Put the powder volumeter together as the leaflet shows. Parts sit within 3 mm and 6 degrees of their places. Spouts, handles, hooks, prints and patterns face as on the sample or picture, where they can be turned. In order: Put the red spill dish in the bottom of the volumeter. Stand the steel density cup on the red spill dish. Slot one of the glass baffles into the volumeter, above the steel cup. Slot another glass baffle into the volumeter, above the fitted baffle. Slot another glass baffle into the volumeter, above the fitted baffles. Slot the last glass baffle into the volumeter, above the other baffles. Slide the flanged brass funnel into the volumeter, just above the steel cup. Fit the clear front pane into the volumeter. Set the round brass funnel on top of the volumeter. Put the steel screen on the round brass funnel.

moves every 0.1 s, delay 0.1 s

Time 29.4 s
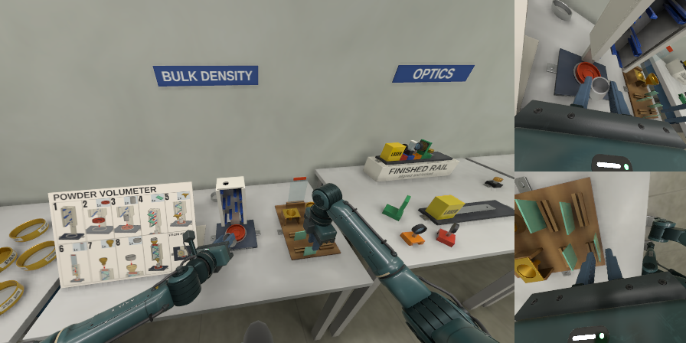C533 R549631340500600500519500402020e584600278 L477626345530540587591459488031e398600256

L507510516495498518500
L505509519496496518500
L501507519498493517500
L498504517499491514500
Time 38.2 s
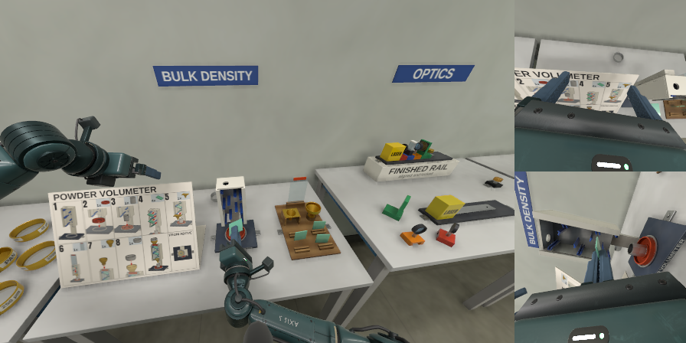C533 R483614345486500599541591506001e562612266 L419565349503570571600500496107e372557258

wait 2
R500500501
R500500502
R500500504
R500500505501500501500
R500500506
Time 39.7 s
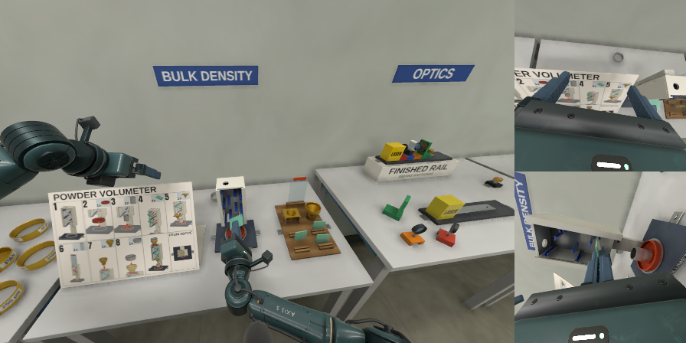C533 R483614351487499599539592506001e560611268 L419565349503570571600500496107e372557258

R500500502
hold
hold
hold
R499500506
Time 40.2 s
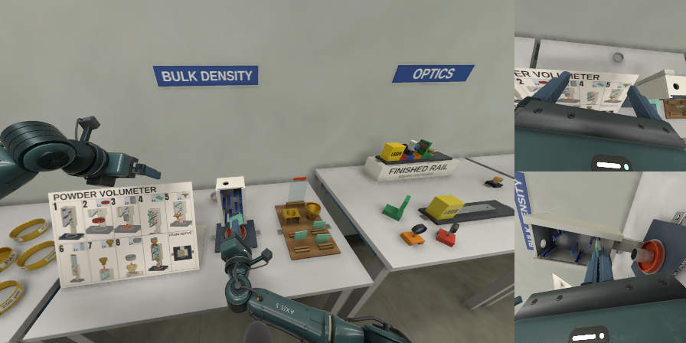C533 R483614352486499599540592506001e560611269 L419565349503570571600500496107e372557258

R498500513
R497500521
R497500525
R497499521
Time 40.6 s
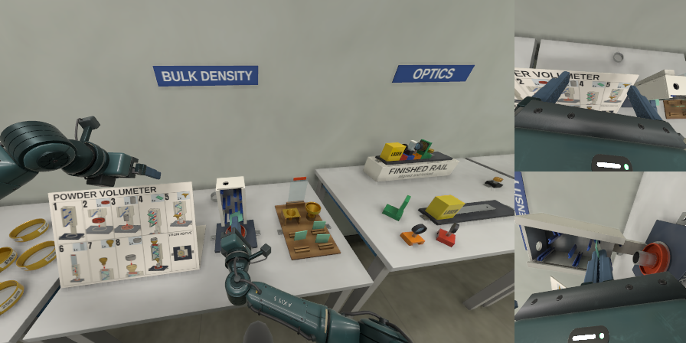C533 R482615357486499599540592506001e558609271 L419565349503570571600500496107e372557258

R498500513
R499500506
hold
hold
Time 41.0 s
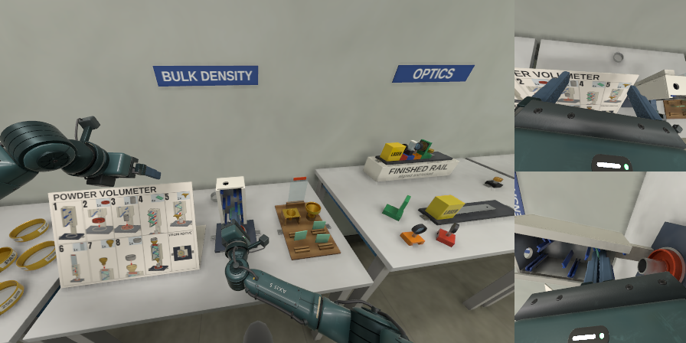C533 R481614363486499599540592506001e555607275 L419565349503570571600500496107e372557258

R501500500500500500511
hold
hold
hold
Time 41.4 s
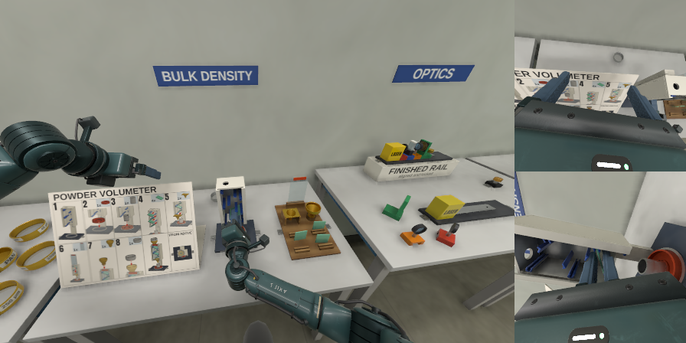C533 R481614363486499599540592506012e555608275 L419565349503570571600500496107e372557258

R500500499
R501500493
R502501485
R504501479498501500500
R508502477495501501500
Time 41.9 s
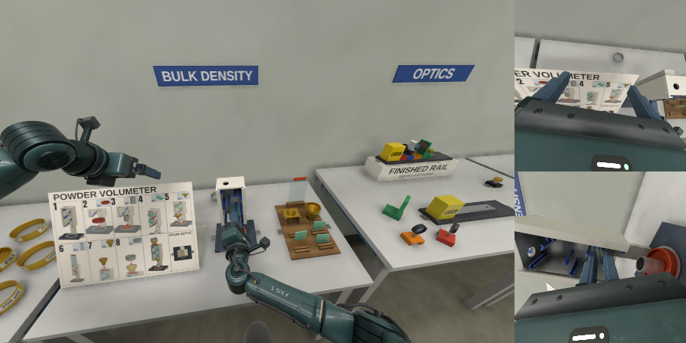C533 R482614360486499599540592506012e557609273 L419565349503570571600500496107e372557258

R518505483490503501500
R527507492486504502500e519503492
R532508499483505502500e520500496
R534509501481505502500e519499498
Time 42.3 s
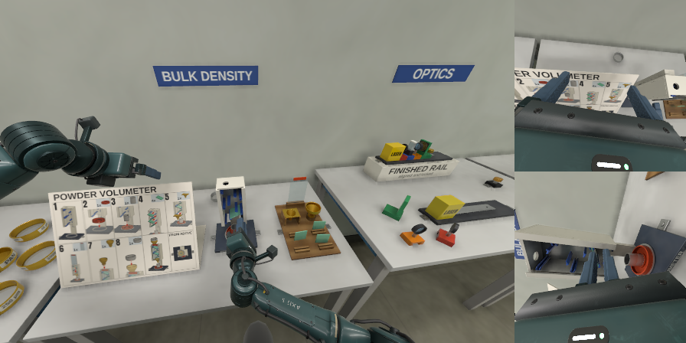C533 R491617353491516598537592489012e565611267 L419565349503570571600500496107e372557258

R534509502481505503500
R534508502482505503500
R533508502482506502500
R533509502481506502500
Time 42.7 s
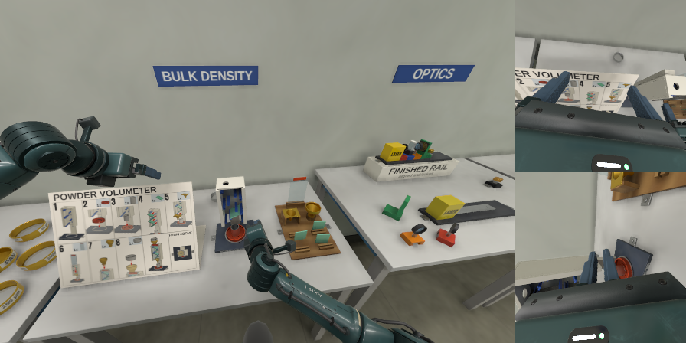C533 R504620353496539592533588465012e571611267 L419565349503570571600500496107e372557258

R533509502481505502500
R534508502482505503500
R533507501482505503500
R533507501481505502500
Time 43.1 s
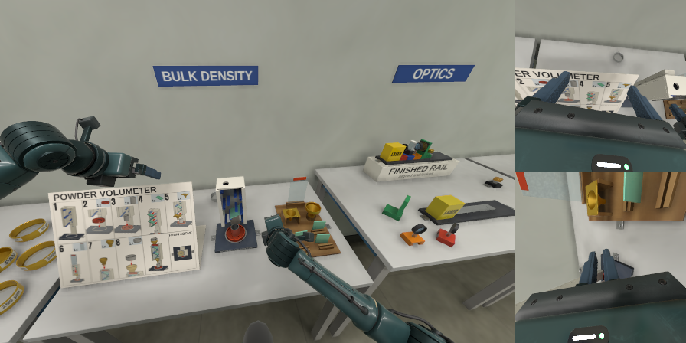C533 R520624354501565576525574437012e578608269 L419565349503570571600500496107e372557258

R533507501481505502500
R533508500481505503500
R533507499481506503500
R533507499481506502500
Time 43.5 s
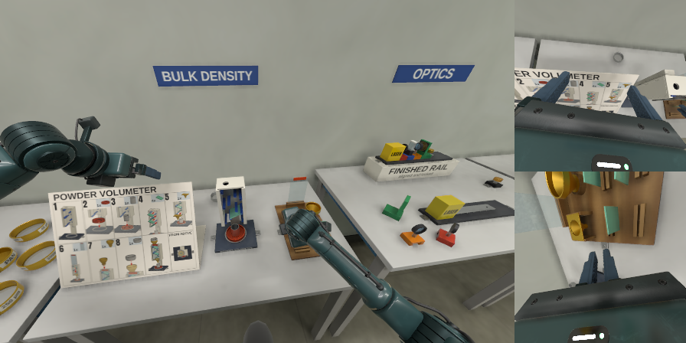C533 R532627355502582558519556420012e581605272 L419565349503570571600500496107e372557258

R533506499482505502500
R533506499482505502500
R533505499481505502500
R532505498481505502500
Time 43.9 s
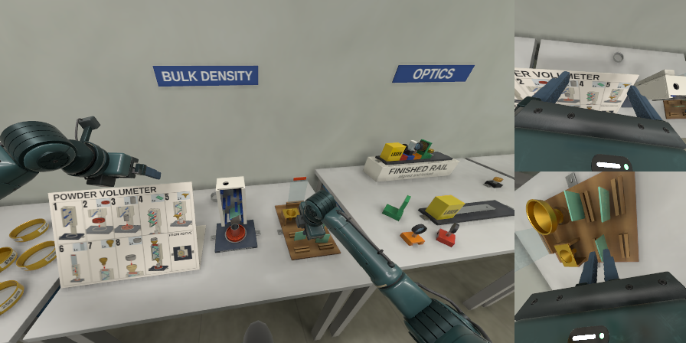C533 R546629354503594533511533406012e584601276 L419565349503570571600500496107e372557258

R531504498482505502500
R529504498484505502508
R522502498488504502500
R514501498493502501500
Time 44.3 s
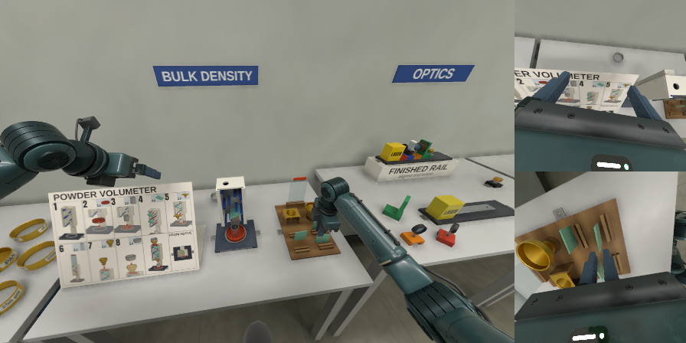C533 R561632353500600505503504400019e586595283 L419565349503570571600500496107e372557258

R506501499497501500500
hold
hold
hold
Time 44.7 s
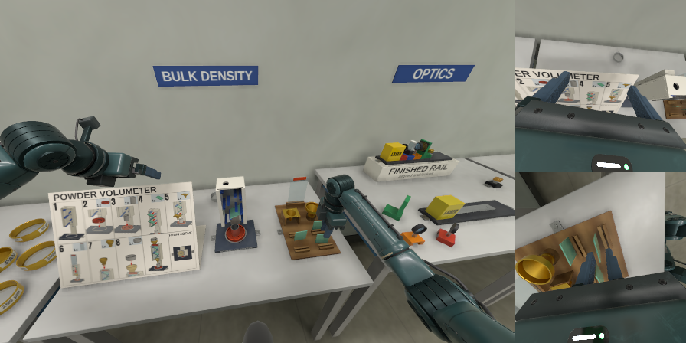C533 R563632353500600500501500400020e586594284 L419565349503570571600500496107e372557258

hold
R500504502500500500494
R500509504
R500514504
R500517502501501500500
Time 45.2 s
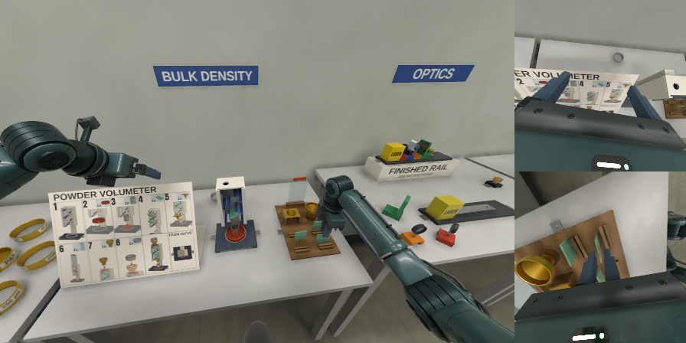C533 R563634354500600500501500400014e586594284 L419565349503570571600500496107e372557258

R500517500
R500513500
hold
R500502500
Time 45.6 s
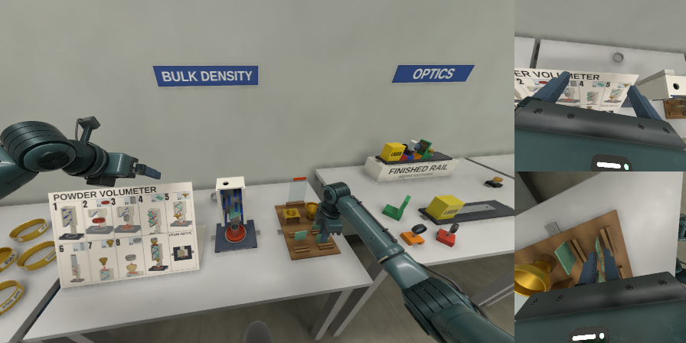C533 R563640354500600501500501400014e585595283 L419565349503570571600500496107e372557258

hold
R500500500500500500486
hold
hold
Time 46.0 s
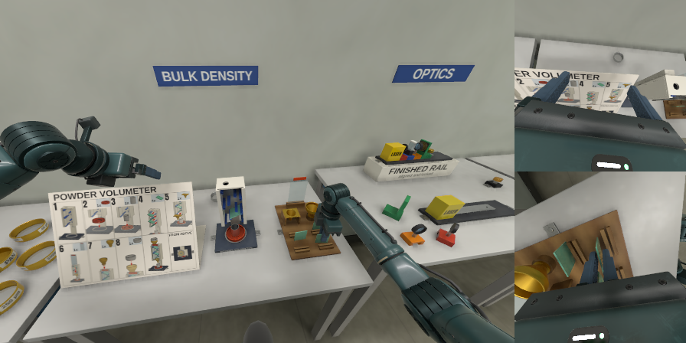C533 R563641354500600501500501400006e585596283 L419565349503570571600500496107e372557258

hold
R499496500
R499489500
R497483499501500501500
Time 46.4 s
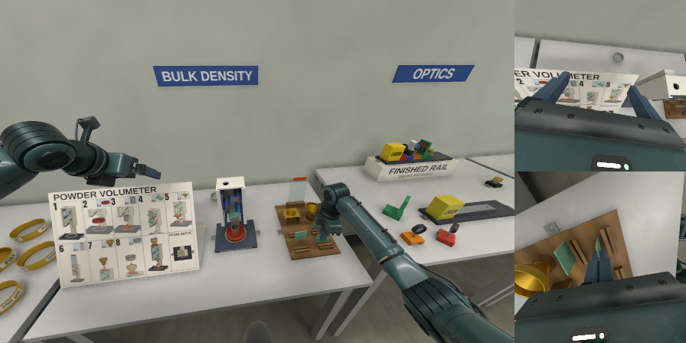C533 R563640354500600501500501400001e585595283 L419565349503570571600500496107e372557258

R492480497504500501500
R481481493508501502500
R469483489513502504500
R460486487516503505500
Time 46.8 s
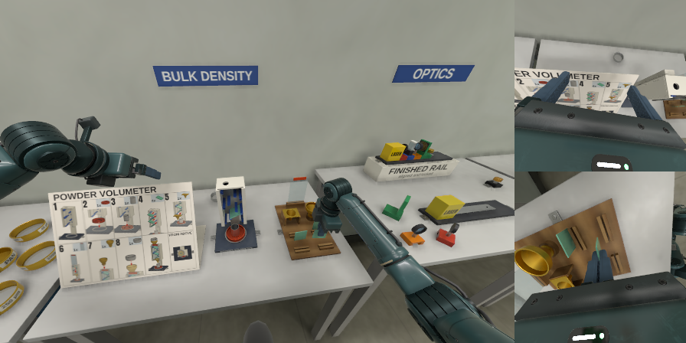C533 R557631352497599510499510400001e586596281 L419565349503570571600500496107e372557258

R457488487518503505500
R457490488518502505500
R458491490518502506500e487518479
R460491492518502506500
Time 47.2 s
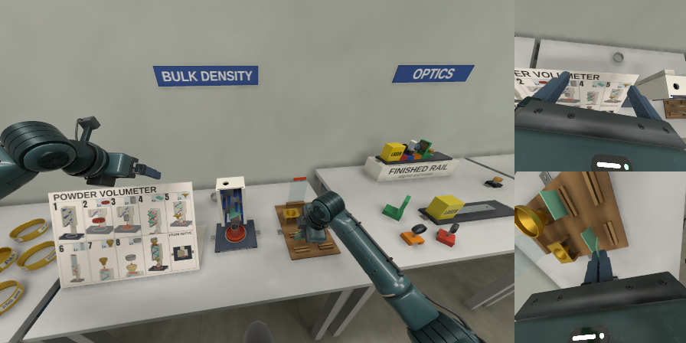C533 R539626347491593536494535407001e584604272 L419565349503570571600500496107e372557258

R461490493518502505500
R462490495518503505500
R463490496518503506500
R464490496518502506500
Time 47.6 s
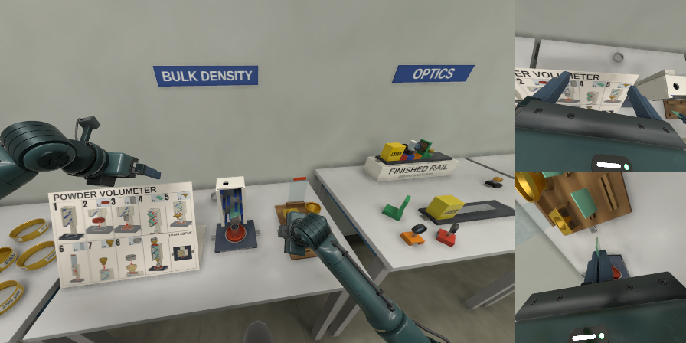C533 R523622344486579560486558420001e578611264 L419565349503570571600500496107e372557258

R464490497518502505500
R466490498518503505500
R467489499518503506500
R468489500518502506500
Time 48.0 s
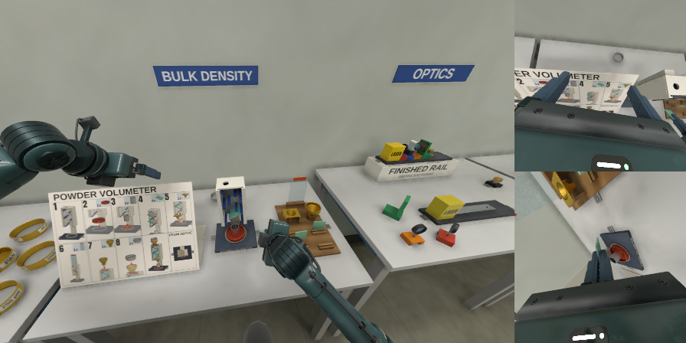C533 R508617343483559579477576438001e571615257 L419565349503570571600500496107e372557258

R468489501518502505500
R470489501518503505500
R470488501518503505500
R471488502519502505500e481501495
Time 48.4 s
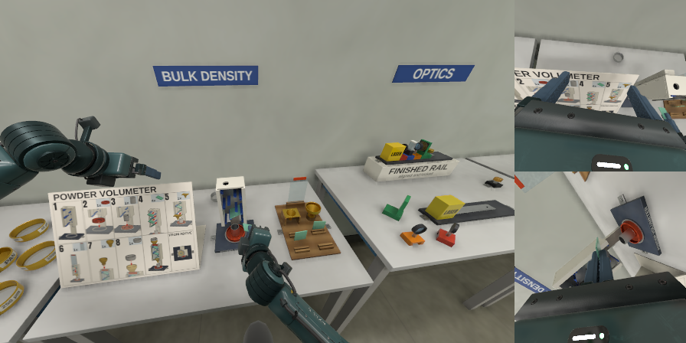C533 R494613343483535592469587461001e562617251 L419565349503570571600500496107e372557258

R472488503519502505500e488498508
R475488503517502505500e490496514
R479489503515502504500e489496514
R484492502511502503500e491496512
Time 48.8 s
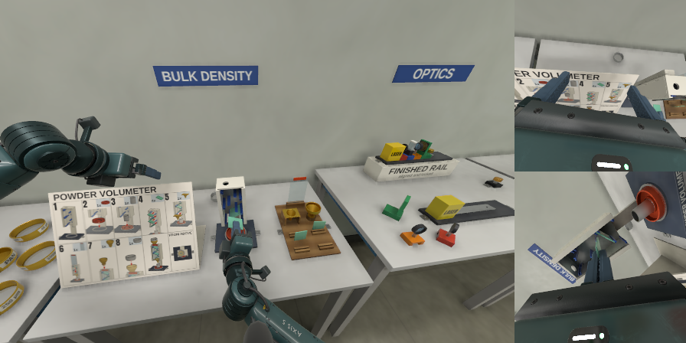C533 R482607344485506599461591488001e555617254 L419565349503570571600500496107e372557258

R491495503506501502500
R496498504503500501500
R499500504
R500500503
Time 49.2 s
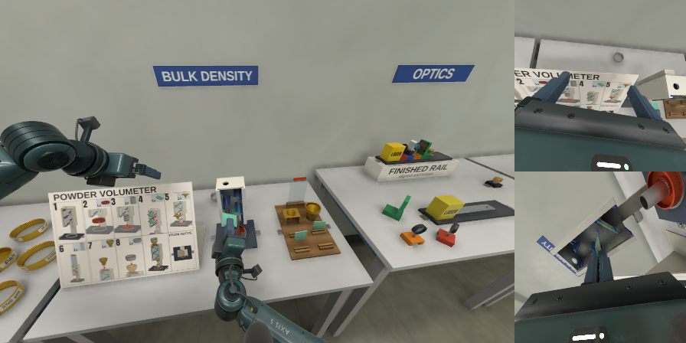C533 R479606346486500599459591494001e553616257 L419565349503570571600500496107e372557258

hold
hold
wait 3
R500501501
R500501502
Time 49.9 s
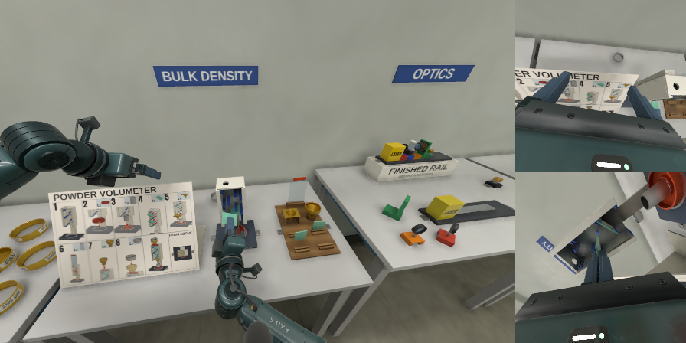C533 R479606346486500599459591494001e553616257 L419565349503570571600500496107e372557258

R501500504500501500500
R501500505
R500500505500501501500
R500500505
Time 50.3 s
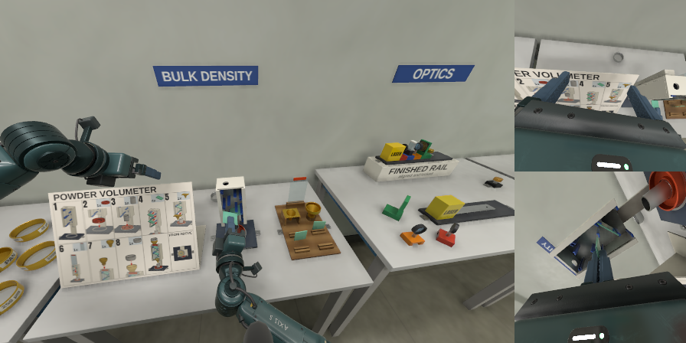C533 R479606348487500599459591495001e552615258 L419565349503570571600500496107e372557258

R500499505
R500499505
R499500504
R499500504
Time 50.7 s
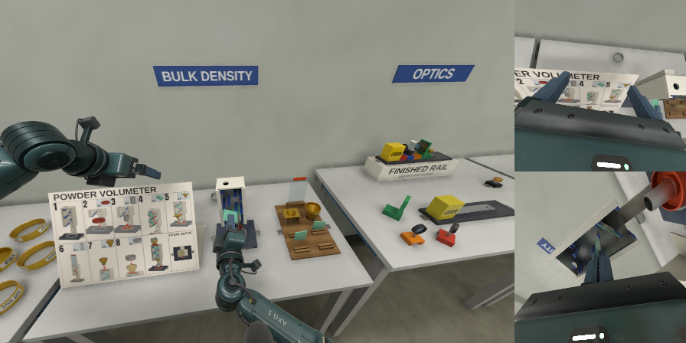C533 R479606350487500599458591495001e552615259 L419565349503570571600500496107e372557258

R500500503
hold
hold
R500500500
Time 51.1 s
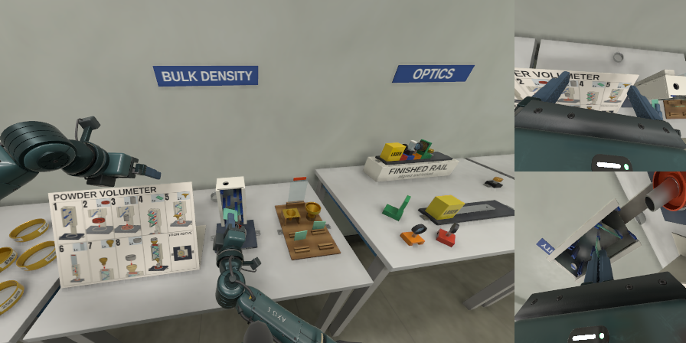C533 R479606351487500599458591495001e551615260 L419565349503570571600500496107e372557258

hold
R499500504
R499500510
R498500517
R497500524
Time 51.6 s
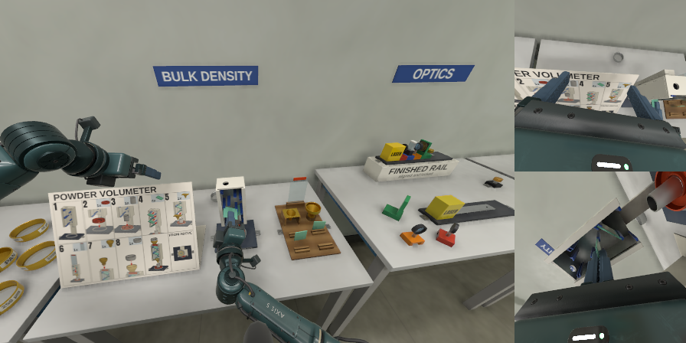C533 R479606354487500599458591495001e550614261 L419565349503570571600500496107e372557258

R497500523
R498500517
R499500509
hold
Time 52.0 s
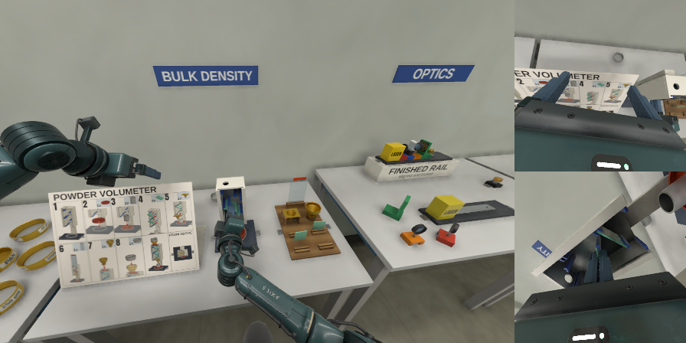C533 R477606362487500599458591495001e547611267 L419565349503570571600500496107e372557258

hold
hold
R500500500500500500511
hold
hold
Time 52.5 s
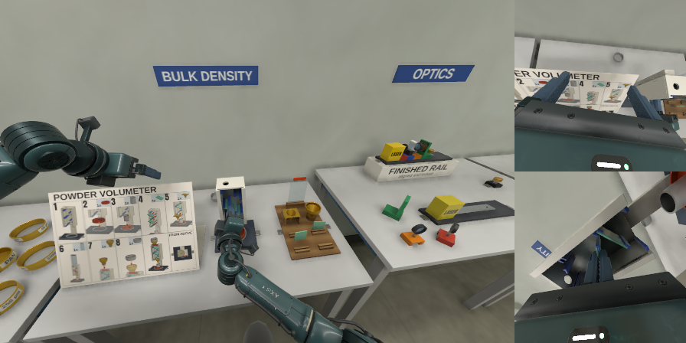C533 R477606363487500599458591495006e547611267 L419565349503570571600500496107e372557258

hold
R500500496
R501500489
R503501482499500499500
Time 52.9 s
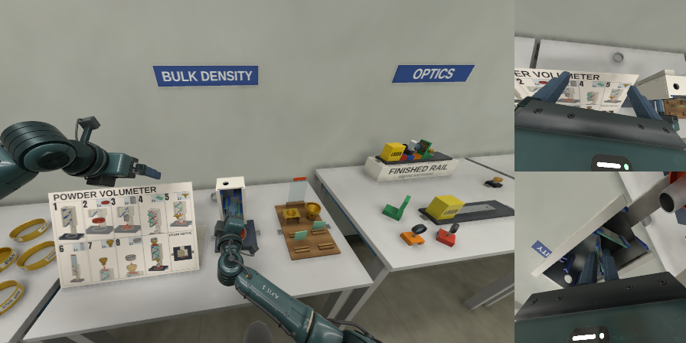C533 R478606360487500599458591495012e548612265 L419565349503570571600500496107e372557258

R505502477498500498500
R511505479494499497500
R518508486488497496500e521505491
R524511494484496494500
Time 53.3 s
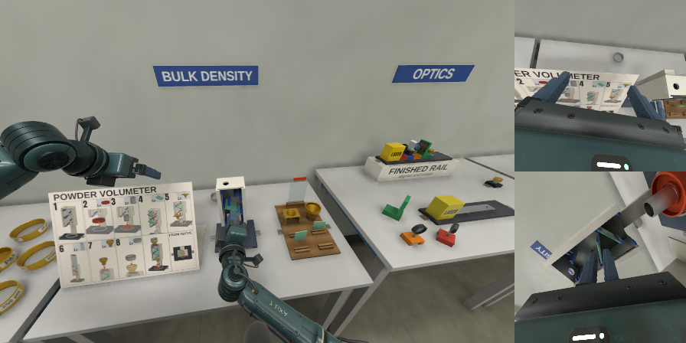C533 R481608353486507599461591488012e551614260 L420565349503570571600500496107e372557258

R525512497483495493500
R526513499483495493500
R527512501483496493500
R527512502482496493500
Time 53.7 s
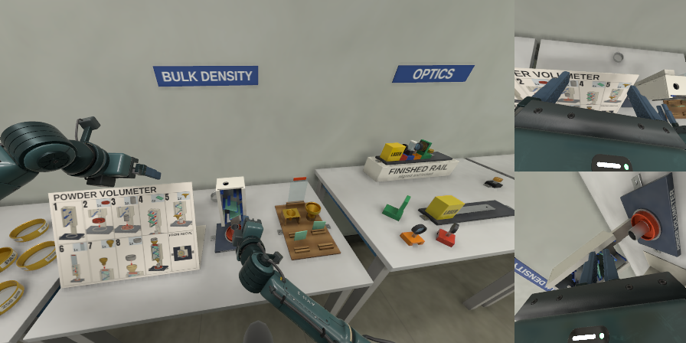C533 R492613352481533593472589463012e562614261 L419565349503570571600500496107e372557258

R526512502482496493500
R526513502482495493500
R527512502482495493500
R527511503483496493500
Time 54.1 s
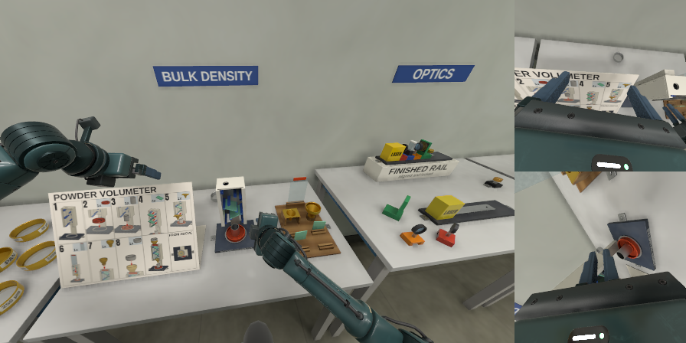C533 R503618352480557579485578440012e571611266 L419565349503570571600500496107e372557258

R527511503483496494500
R527511503482496494500
R526511503482496493500
R526511503482495493500
